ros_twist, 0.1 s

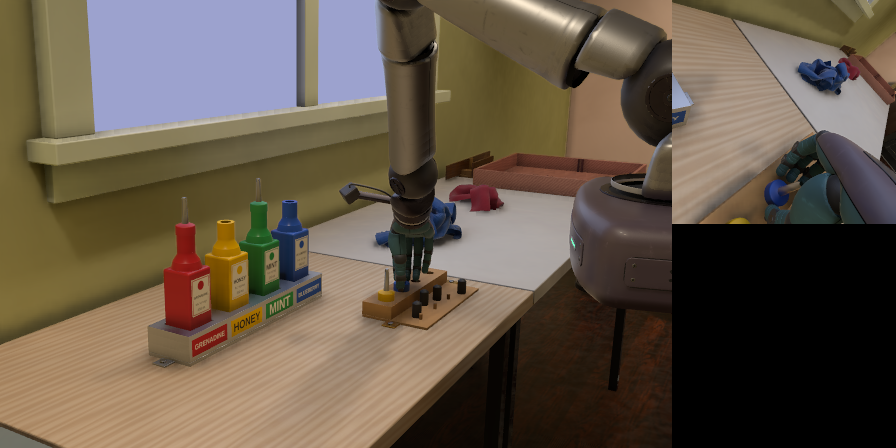R 423 -396 48, 0 0 -100, 18 -98 0, 33, tips 15 22 124, 21 70 125, 4 71 125, -12 69 122, -28 72 109. Base. Camera 190 869 458, 26 -94 -24, -96 -27 1

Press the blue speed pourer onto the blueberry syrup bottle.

twist: {linear: {x: 0.000, y: 0.000, z: 0.000}, angular: {x: 0.00, y: 0.00, z: 0.00}}
gripper: {position: 0.027}
thumb: {thumb_x: 0.000, thumb_y: 0.000, thumb_z: 0.000}
index: {index_x: 0.000, index_y: -0.012, index_z: 0.000}
middle: {middle_x: 0.000, middle_y: -0.011, middle_z: 0.000}
ring: {ring_x: 0.000, ring_y: -0.017, ring_z: 0.000}
little: {little_x: -0.002, little_y: -0.014, little_z: 0.000}
cmd_vel: {linear: {x: 0.000, y: 0.000}, angular: {z: 0.00}}
